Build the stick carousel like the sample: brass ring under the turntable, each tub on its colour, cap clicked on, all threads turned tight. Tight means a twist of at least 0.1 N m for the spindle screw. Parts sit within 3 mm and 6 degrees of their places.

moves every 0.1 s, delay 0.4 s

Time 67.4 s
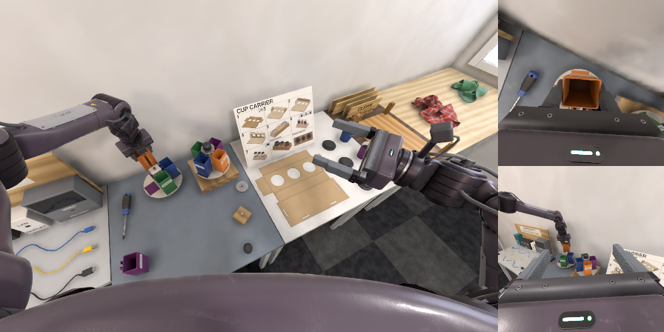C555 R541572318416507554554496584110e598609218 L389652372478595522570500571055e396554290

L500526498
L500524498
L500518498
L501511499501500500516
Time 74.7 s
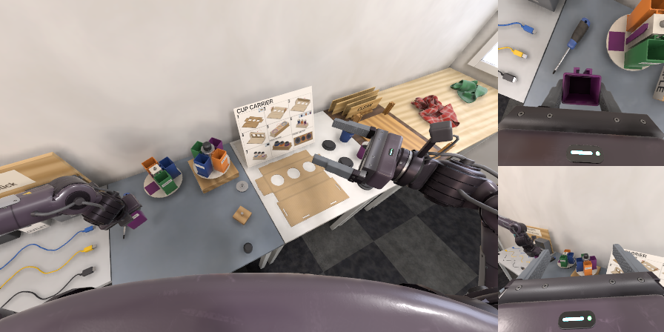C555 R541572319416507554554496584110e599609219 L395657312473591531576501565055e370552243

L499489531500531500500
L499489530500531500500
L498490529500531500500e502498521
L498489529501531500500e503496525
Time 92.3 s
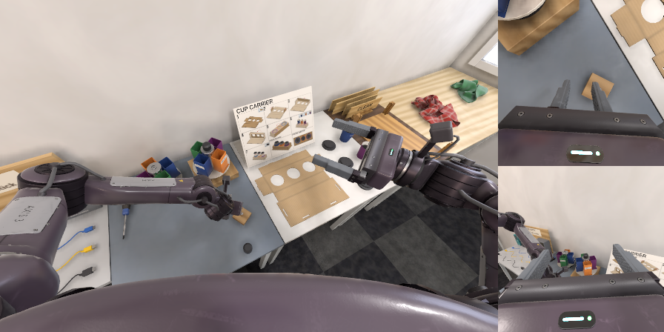C555 R541572318416507554554496584110e598609218 L486677325509591541598500478037e408580291

hold
L499499500500500500500
hold
hold
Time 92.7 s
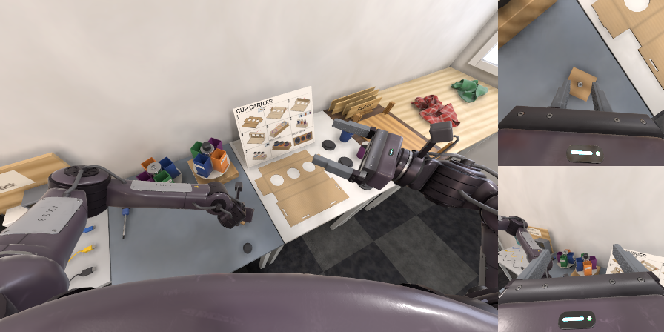C555 R541572318416507554554496584110e598609219 L493680321510591541597501476037e414584292

hold
hold
hold
hold
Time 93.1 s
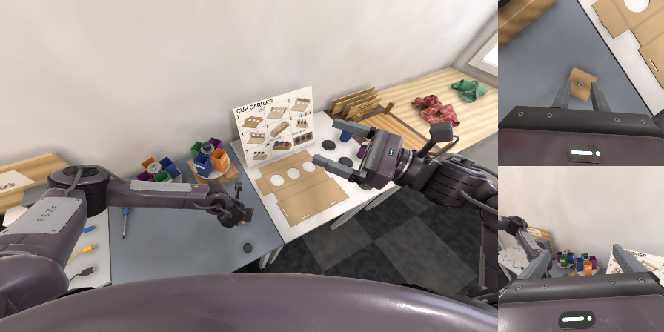C555 R541572318416507554554496584110e598609219 L493680322510591541597500476034e414584292

L498500499
L497500499
hold
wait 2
L501508502
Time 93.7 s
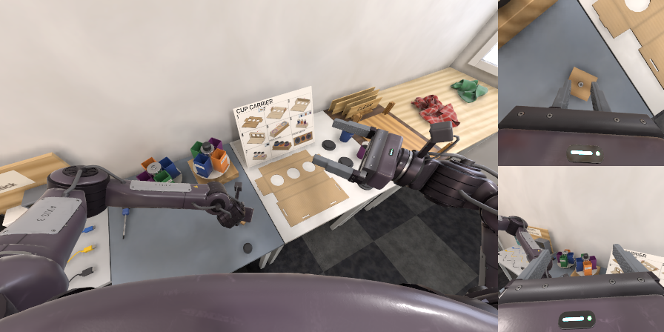C555 R541572318416507554554496584110e598609219 L493680322510591541597500476034e414583292

L503516504500500500491
L502517504
L501513503
hold
L499501499
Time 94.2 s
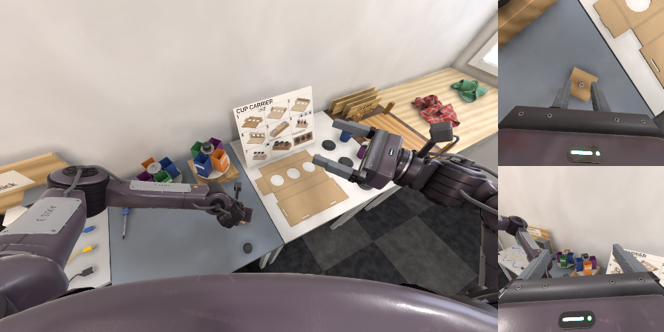C555 R541572318416507554554496584110e598609219 L493681322510591541597500476034e415584292

hold
L499500499500500500475
hold
hold
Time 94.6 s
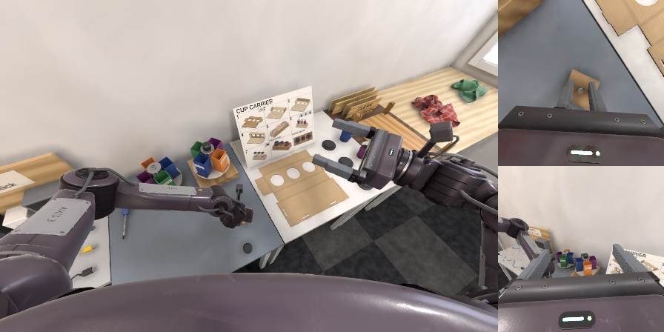C555 R541572318416507554554496584110e598609218 L494687324510591541597500476025e417586292

hold
hold
hold
L497484500
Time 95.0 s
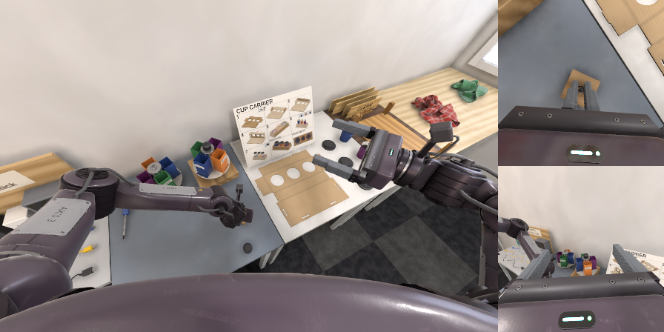C555 R541572318416507554554496584110e598609219 L494687324510591541597500476009e417586292

L492469502500499499500
L475465510500497500500
L458469517500496500500e468475495
L447476522500495500500
L442482524500495500500
L440483525500495500500
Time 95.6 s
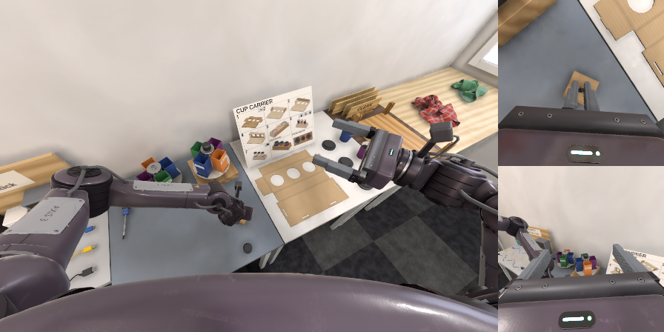C555 R541572318416507554554496584110e598609218 L491679325510591541597500477009e410581291

L439483525500494500500
L440483525500494501500
L440484525500494501500
L440483525500494500500
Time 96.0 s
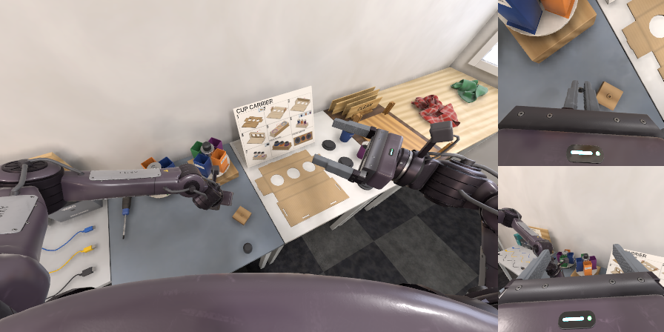C555 R541572318416507554554496584110e598609219 L468669335507591541599500484009e395570284

L440483525500494500500e485483485
L440483525500494500500
L441484525500494500500
L444486524500495500500
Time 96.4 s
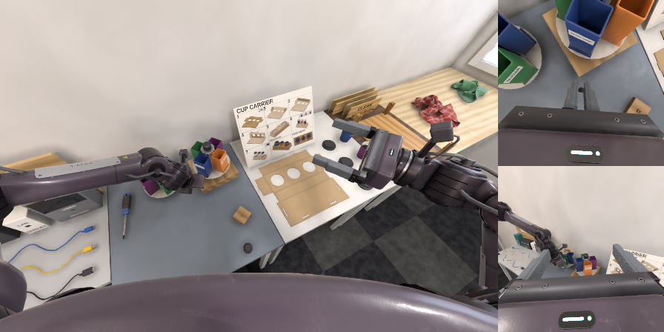C555 R541572318416507554554496584110e598609219 L445662345503591541600500492009e386564277

L448489521500495501500
L461496516501496501500
L475503510
L488504504500499500500
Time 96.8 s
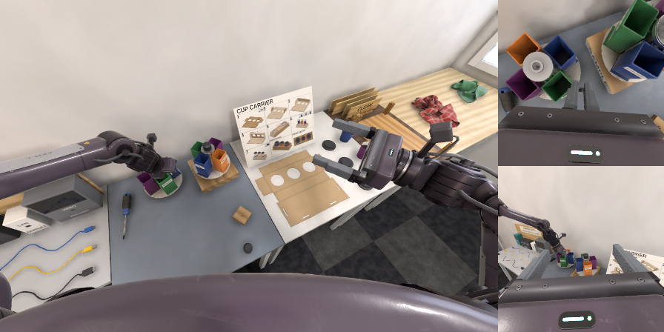C555 R541572318416507554554496584110e598609218 L415655358500591541600500502009e380558270

L497501500500499500500
hold
hold
hold
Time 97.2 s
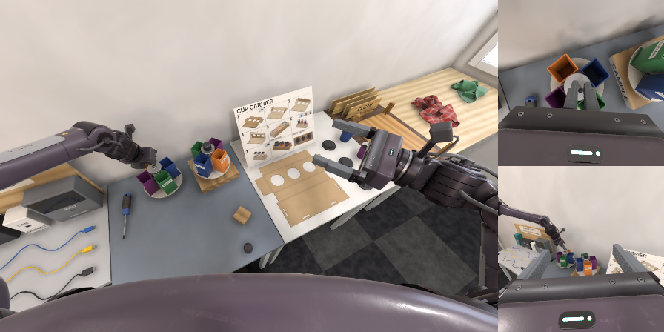C555 R541572318416507554554496584110e599609218 L400654364497591542600500506009e381558271

hold
L501499499
L502499499
hold
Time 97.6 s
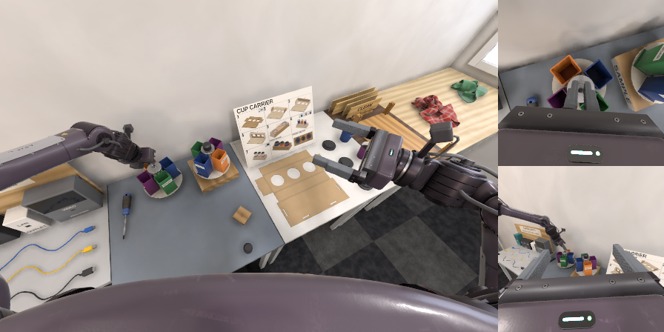C555 R541572318416507554554496584110e599609218 L400654364497591542600500507009e381558271

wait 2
L501500499
L501502499
L501504498
L501504498
L500504499
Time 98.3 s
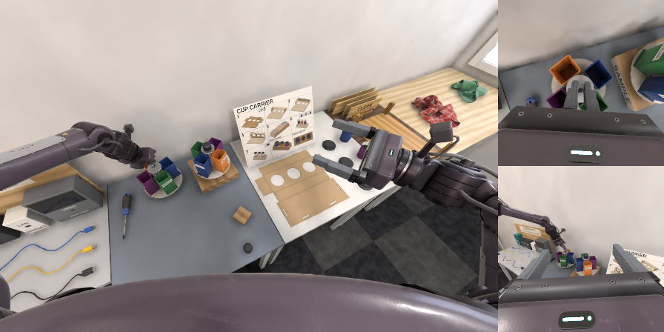C555 R541572318416507554554496584110e599609218 L400654364497591542600500507009e381558271

L500504499
L500504499
L500504499
L501503499
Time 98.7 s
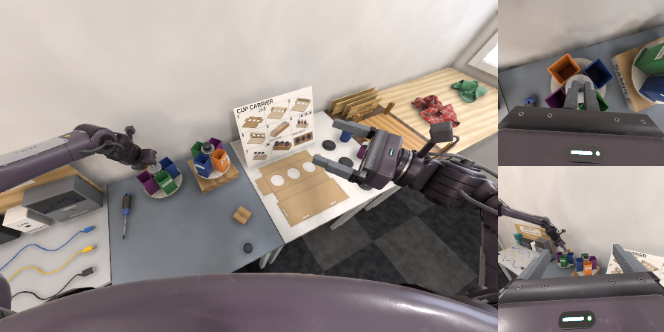C555 R541572318416507554554496584110e599609218 L400656364497591542600500507009e381559271

hold
hold
hold
L501500499500500500517
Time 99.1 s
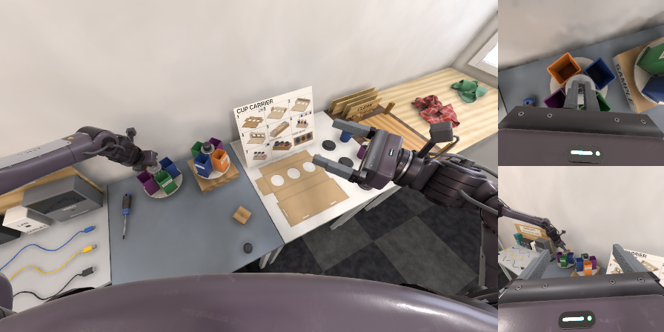C555 R541572318416507554554496584110e599609218 L400658364497591542600500507009e382560272

hold
hold
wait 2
L500499499
hold
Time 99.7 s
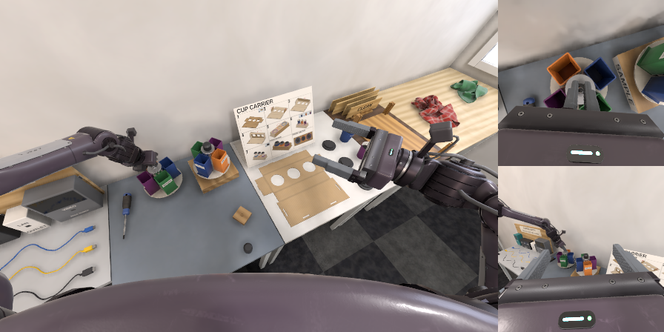C555 R541572318416507554554496584110e599609219 L400658364497591542600500507016e382560272

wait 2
L502488497
L506477495500500500517
L518475494
L529481492500500500526
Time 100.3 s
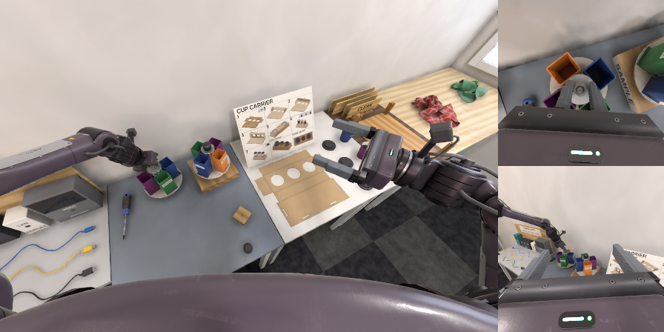C555 R541572318416507554554496584110e599609218 L400659364497591542600500507026e382560272

L529489494e503497506
L522497496e504499507
L512501498e503501505
Le502501503
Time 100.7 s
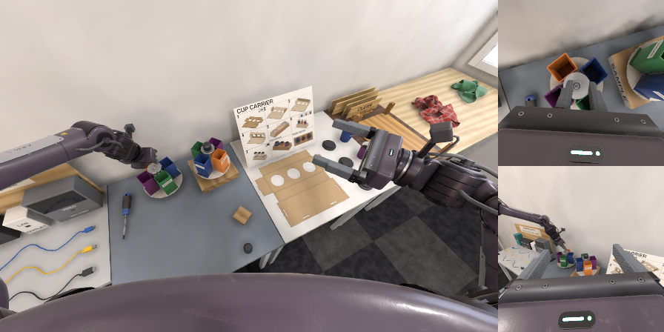C555 R541572318416507554554496584110e599609218 L404652363497591542600500507026e380557270

hold
hold
hold
hold
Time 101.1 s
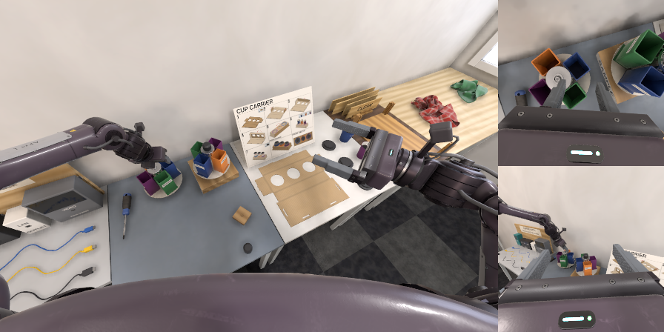C555 R541572318416507554554496584110e598609218 L413649361497591542600500507052e381557271

B500500501
B501502507
B502506518
B502511531
B503515543
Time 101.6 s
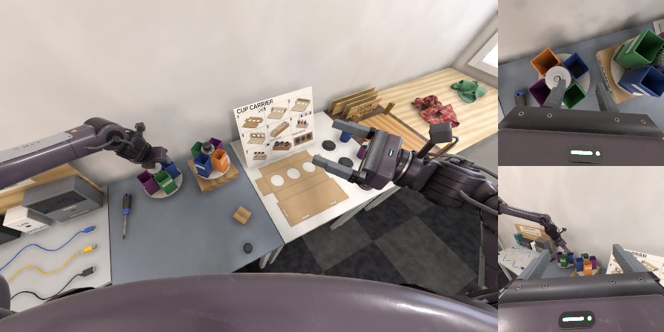C555 R541572318416507554554496584110e598609218 L413650361497591542600500507052e381557272

L496500498501500499500 B504519554
B505522563
B505524569
B504525572
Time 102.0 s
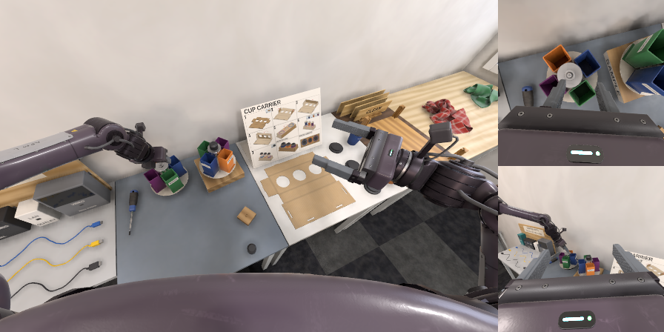C555 R541572318416507554554496584110e597609218 L412649361496591542600501507052e379557272

L501499499 B504525574
B504525573
B505524570
B505522564
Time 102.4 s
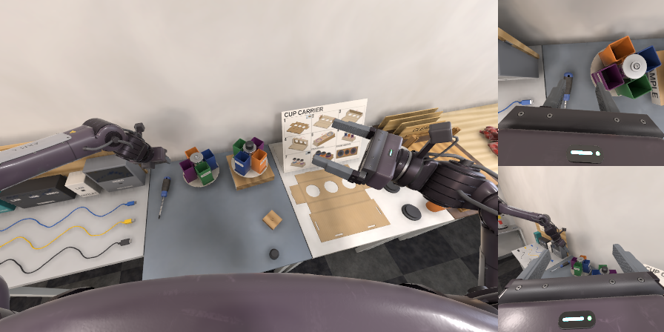C555 R541572318416507554554496584110e598609218 L413650361497591542600500507052e380557271

B504519557
B503516547
B502512536
B502508523
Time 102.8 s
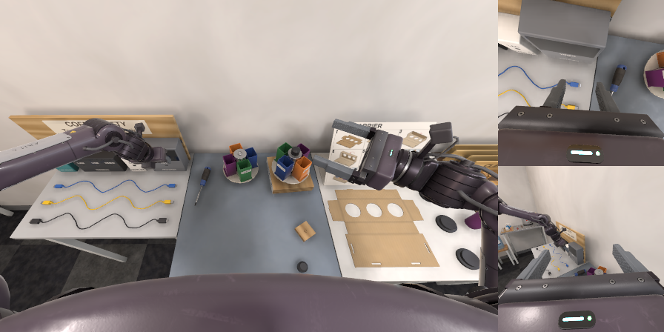C555 R541572318416507554554496584110e599609218 L413650361497591542600500507052e381557271

B501504510
hold
hold
hold
